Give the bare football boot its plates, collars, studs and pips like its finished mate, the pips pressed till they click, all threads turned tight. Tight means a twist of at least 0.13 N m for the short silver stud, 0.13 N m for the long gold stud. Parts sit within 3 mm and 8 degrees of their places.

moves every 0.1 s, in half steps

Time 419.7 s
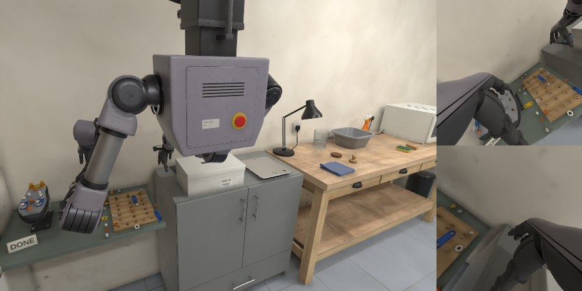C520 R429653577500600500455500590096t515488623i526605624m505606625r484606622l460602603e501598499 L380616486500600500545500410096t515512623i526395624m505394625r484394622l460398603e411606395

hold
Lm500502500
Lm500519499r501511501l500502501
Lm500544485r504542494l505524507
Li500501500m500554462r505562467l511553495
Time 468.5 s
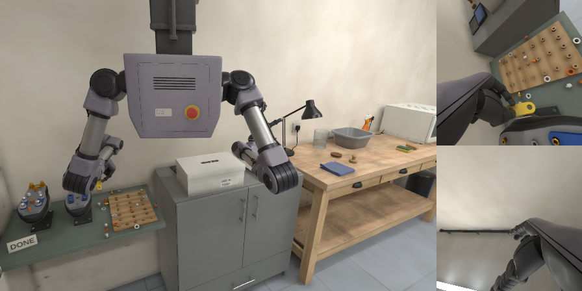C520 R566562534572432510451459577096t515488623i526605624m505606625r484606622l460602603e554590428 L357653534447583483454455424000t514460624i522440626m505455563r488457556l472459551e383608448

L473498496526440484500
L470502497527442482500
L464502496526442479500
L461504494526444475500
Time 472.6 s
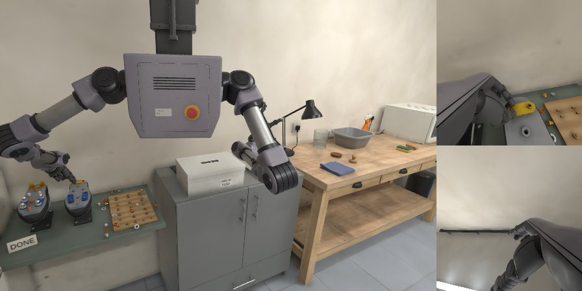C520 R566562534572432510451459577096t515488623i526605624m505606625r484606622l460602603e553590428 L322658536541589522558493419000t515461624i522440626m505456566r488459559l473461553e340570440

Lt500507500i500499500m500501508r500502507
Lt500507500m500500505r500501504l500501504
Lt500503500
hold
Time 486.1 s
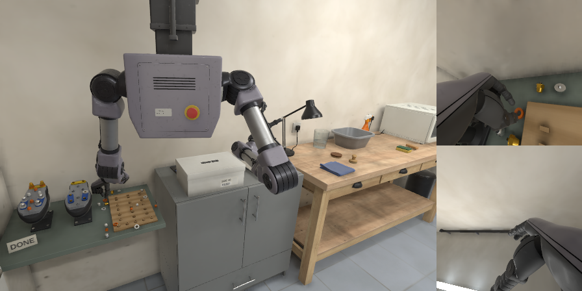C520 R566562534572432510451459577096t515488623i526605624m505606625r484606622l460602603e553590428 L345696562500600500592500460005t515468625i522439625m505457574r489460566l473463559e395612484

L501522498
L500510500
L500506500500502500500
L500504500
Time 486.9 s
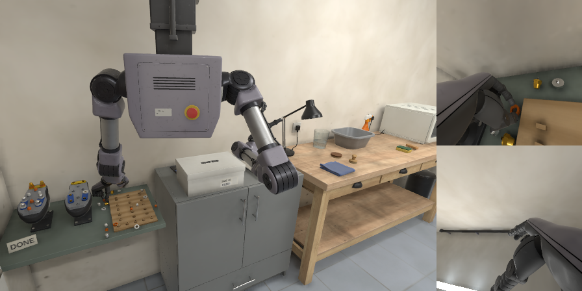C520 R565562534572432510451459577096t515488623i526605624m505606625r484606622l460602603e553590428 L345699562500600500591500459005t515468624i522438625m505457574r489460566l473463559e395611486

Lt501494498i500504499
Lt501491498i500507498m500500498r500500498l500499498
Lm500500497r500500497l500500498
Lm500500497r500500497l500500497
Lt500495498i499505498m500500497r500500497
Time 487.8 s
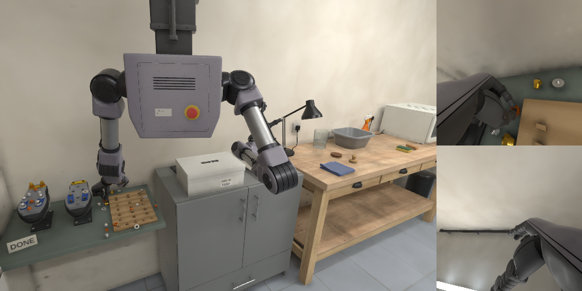C520 R565562534572432510451459577096t515488623i526605624m505606625r484606622l460602603e553590428 L345699562500600500591500459000t515462623i521443624m505457568r489460560l473462555e395611486

L500492500t502490496i499509496m500500497r500499498l500499498
L500486500
L502472501t502490497m500499498r500499498l500499498
L507456503500502500500
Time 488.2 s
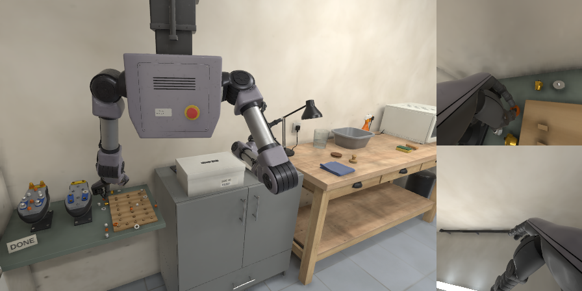C520 R566562534572432510451459577096t515488623i526605624m505606625r484606622l460602603e553590428 L345696562500600500591500459000t514462623i521443624m505456564r488458557l473461552e395612484

L513434504500506500500
L517410506500508500500
L515394501500512500500
L507392495500516500500
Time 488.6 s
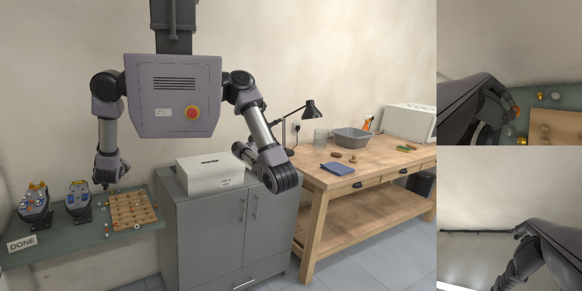C520 R566562534572432510451459577096t515488623i526605624m505606625r484606622l460602603e554590428 L349678563500600501589501454000t514462623i521443624m505456563r488458556l472461551e396613475

L498390486498522499500
L488394479498528499500
L476398466499534497500
L462410450499538497500
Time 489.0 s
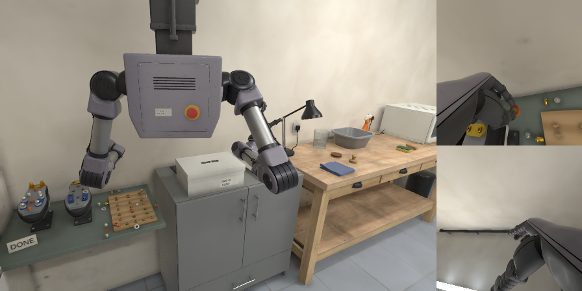C520 R566562534572432510451459577096t515488623i526605624m505606625r484606622l460602603e554590428 L347656558500600500578500438000t514462623i521443624m505456563r488458556l472461551e385611463

L445432438500540500500
L433462428500536500500
L440494436499526497500
L457520455499512497500
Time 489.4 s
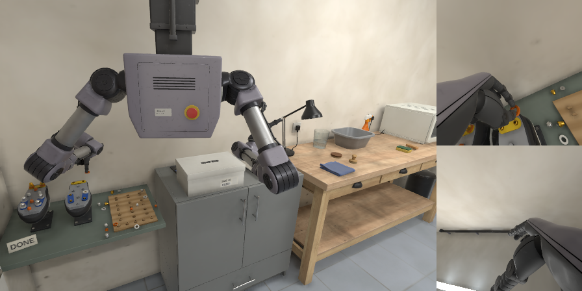C520 R565562534572432510450459577096t515488623i526605624m505606625r484606622l460602603e554590428 L336646545500600500562500421000t514462623i521443624m505456563r488458556l472461551e356591443

L477532478
L490530489
L495520496
hold
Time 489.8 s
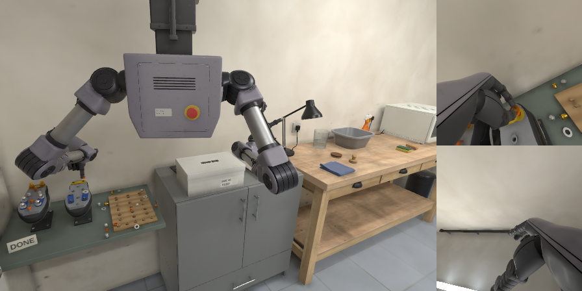C520 R566562534572432510451459577096t515488623i526605624m505606625r484606622l460602603e553590428 L331652541501600500559499419000t514462623i521443624m505456563r488458556l472461551e355589441

hold
hold
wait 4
L500506500
L499514502498500499500
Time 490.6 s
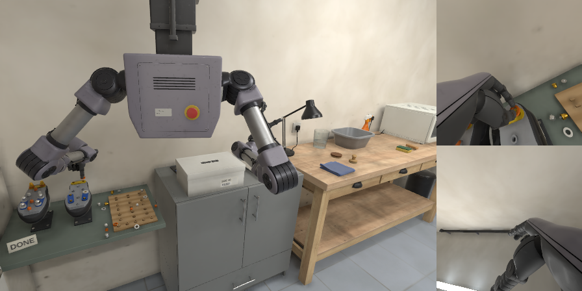C520 R565562534572432510451459577096t515488623i526605624m505606625r484606622l460602603e553590428 L331653541501600500559499419000t514462623i521443624m505456563r488458556l472461551e356590441

L501514503
L502508501
L500506500
L498508499
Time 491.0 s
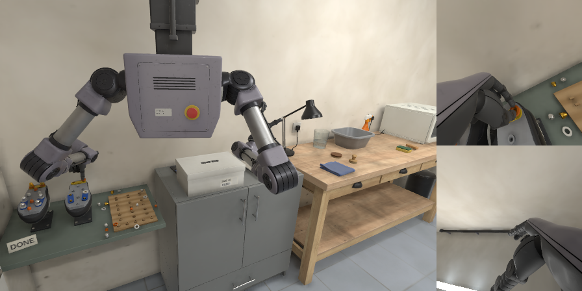C520 R565562534572432510451459577096t515488623i526605624m505606625r484606622l460602603e553590428 L331655541501600499559498419000t514462623i521443624m505456563r488458556l472461551e357592442

L500508500
L500506500
L500504500
hold
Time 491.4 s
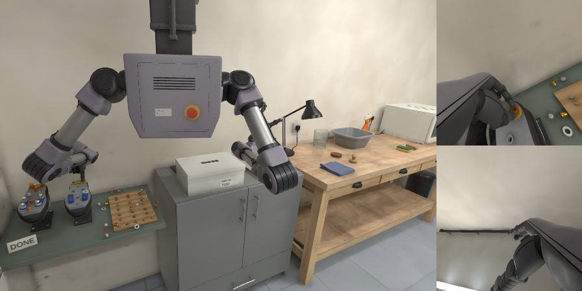C520 R565562534572432510451459577096t515488623i526605624m505606625r484606622l460602603e553590428 L331656541501600499559498419000t514462623i521443624m505456563r488458556l472461551e358592442

hold
hold
hold
Lt502492497i499508497l500499500
Lt502497499i500503499m500501504r500501504l500501503
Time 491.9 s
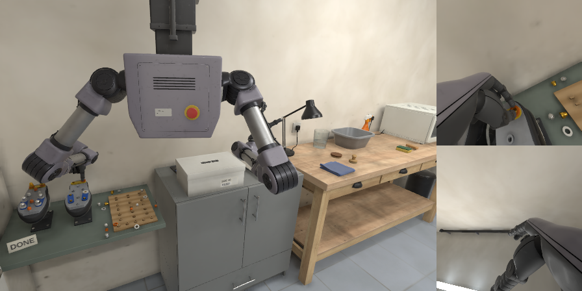C520 R565562534572432510451459577096t515488623i526605624m505606625r484606622l460602603e553590428 L331656541501600499559498419000t514462623i521443624m505456563r488458556l472460551e358592442

Lt501504501i500498501m500501509r500500507l500501506
Lt501506501i500496501m500500509r500501507l500500506
L500496500t500507501m500500506r500501505l500501505
L500488500i500497501m500500503r500501504
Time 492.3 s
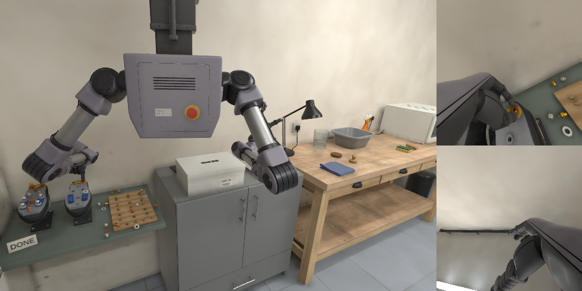C520 R566562534572432510451459577096t515488623i526605624m505606625r484606622l460602603e553590428 L331656541501600499559498419004t515467624i522440625m505456573r489459564l473461558e358592442

L511482492t500502500
L527480480
L554488462500506500500
L578502444500514500500
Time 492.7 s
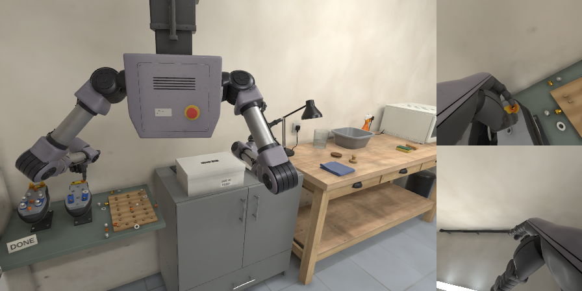C520 R565562534572432510451459577096t515488623i526605624m505606625r484606622l460602603e554590428 L337653537501600499558499419006t515469624i522438626m505457574r489460566l473462559e357589437

L594518434500526500500
L594530434500534500500
L591540435501542498500
L588548436501546498500
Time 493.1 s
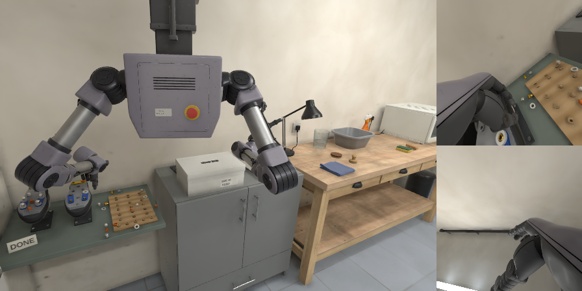C520 R566562534572432510451459577096t515488623i526605624m505606625r484606622l460602603e553590428 L357658523500600499537499407006t515469624i522438626m505457574r489460566l473462559e369589421

L581556442500546500500
L577566446502546501500
L570576452503546499500
L556586458501542498500
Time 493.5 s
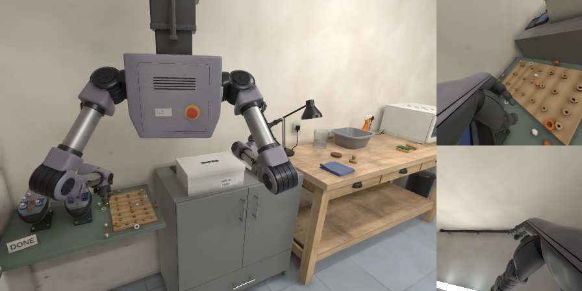C520 R566562534572432510451459577096t515488623i526605624m505606625r484606622l460602603e553590428 L373672511499600500505500400006t515469624i522438626m505457574r489460566l473462559e385591413

L541586471500534500500
L525572485500522500500
L512552493501512498500
L504536497501508498500
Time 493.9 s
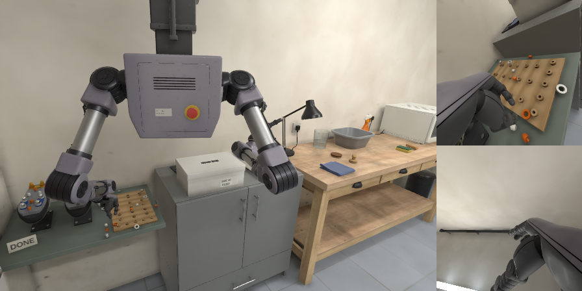C520 R566562534572432510451459577096t515488623i526605624m505606625r484606622l460602603e553590428 L380687507499600501486501401006t515469624i522438626m505457574r489460566l473462559e392596416

L501522498
L499508502
hold
hold
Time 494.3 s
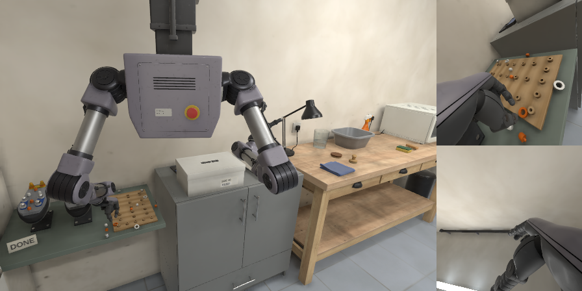C520 R565562534572432510451459577096t515488623i526605624m505606625r484606622l460602603e553590428 L380690507500600501485501401006t515469624i522438626m505457574r489460566l473462559e392597418

hold
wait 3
L504510500
L509520500
L511522501
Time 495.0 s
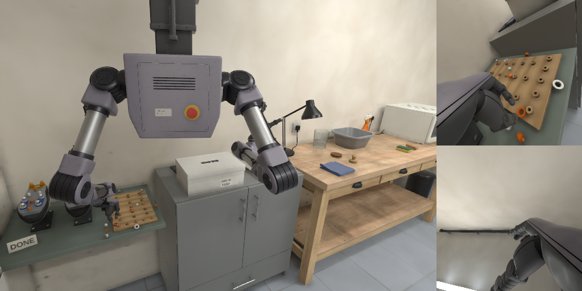C520 R565562534572432510451459577096t515488623i526605624m505606625r484606622l460602603e553590428 L381692507500600501485500401006t515469624i522438626m505457574r489460566l473462559e393598419

L507522499
L503518499
L501516498
L500510500
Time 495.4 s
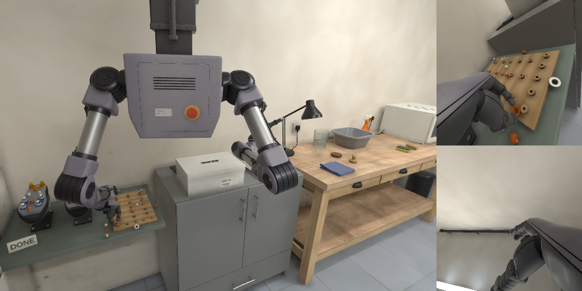C520 R566562534572432510451459577096t515488623i526605624m505606625r484606622l460602603e553590428 L382696506500600501485501401006t515469624i522438626m505457574r489460566l473462559e395600420

L500508500
hold
Lt500499500
hold
Li500501500
Lt501498500i500503500
Lt501493498i500508497m500500498r500500498l500500499
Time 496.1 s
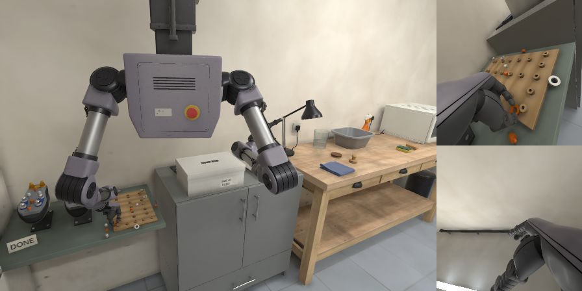C520 R565562534572432510451459577096t515488623i526605624m505606625r484606622l460602603e553590428 L382697506500600501485501401006t515468624i522439626m505457574r489460566l473462559e395600421

Lm500500497r500500497l500500498
Lt500493498i499507498m500500497r500500497l500500497
Lt501494499i500505499m500500497r500500497
Lt501494499i500505499m500500497r500500497l500500498
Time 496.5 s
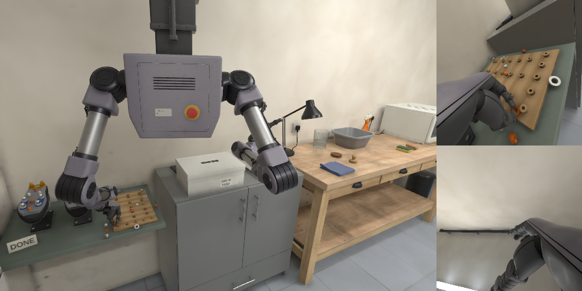C520 R565562534572432510451459577096t515488623i526605624m505606625r484606622l460602603e553590428 L382697507500600501485501401000t515464623i521444624m505457571r489460563l473462556e395600421

Lt501493498i500506498m500500497r500500497l500499498
Lt501492497i499507497m500500497r500500497l500499498
L500500500t501491497i499508497m500500497l500499498
L500496500t501489496i499509496m500500497r500499498l500499498
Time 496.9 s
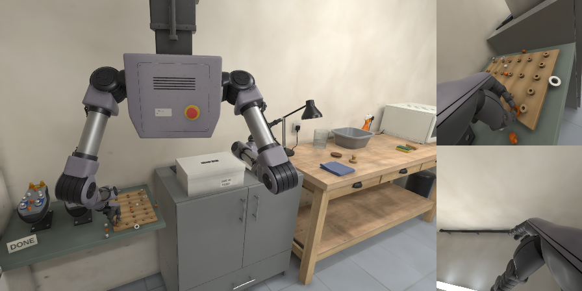C520 R565562534572432510451459577096t515488623i526605624m505606625r484606622l460602603e553590428 L382697507500600501485501401000t514464623i521444624m505457567r489460559l473461554e395600421

L500490500
L501482498t502490497i499510496m500499498r500499498l500499498
L497466492496500498500
L493444488495498497500
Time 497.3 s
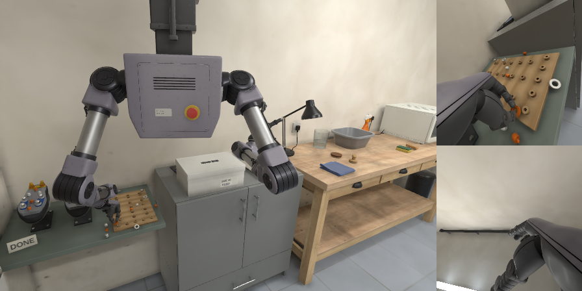C520 R566562534572432510451459577096t515488623i526605624m505606625r484606622l460602603e554590428 L382692506500600500485500401000t514463623i521444624m505456564r488458557l472460552e394598418

L486418487490494497500m500499499r500499499
L480404490485486495500
L470400503480476495500
L459404516480466495500
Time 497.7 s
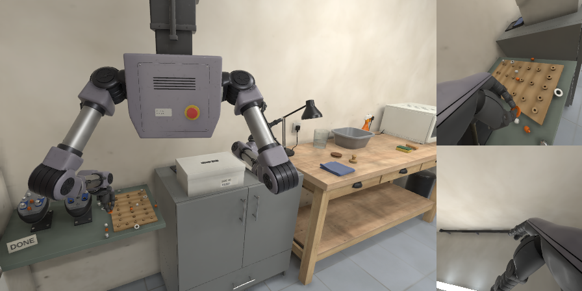C520 R566562534572432510451459577096t515488623i526605624m505606625r484606622l460602603e554590428 L377673504504599490495490401000t514463623i521445624m505455563r488457556l472460551e382589412

L447420532483456498500
L433434543483448503500
L421448553488444506500
L414456559496444509500
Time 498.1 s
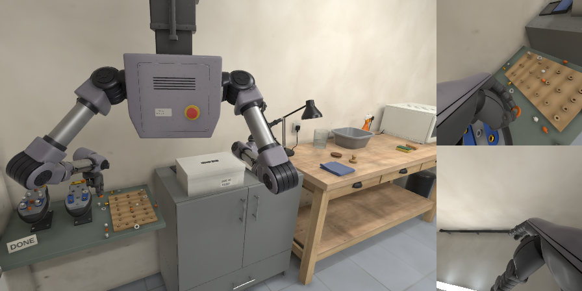C520 R566562534572432510451459577096t515488623i526605624m505606625r484606622l460602603e554590428 L364658512509598481530479407000t514463623i521445624m505455563r488457556l472460551e365584419

L411464557501444512500
L409468556505444513500
L407470555507446512500
L405472554510448511500
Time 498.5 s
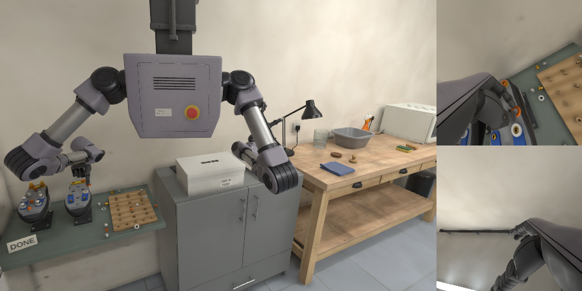C520 R566562534572432510451459577096t515488623i526605624m505606625r484606622l460602603e554590428 L345651524507599486566485426000t514463623i521445624m505455563r488457556l472460551e355584431

L402478552514448513500
L407488546516450512500
L426506533514462509500
L448520521508474506500
